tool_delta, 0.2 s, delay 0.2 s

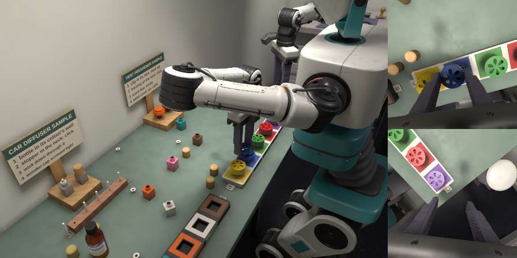R 309 577 1089, -1 100 0, -18 0 98, 60. L 134 658 815, -1 100 0, 66 1 75, 49. Base. Camera 1538, -3 58 82, 100 5 0

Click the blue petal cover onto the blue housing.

R497505493500499500540 L488516505499500501490 B500500500
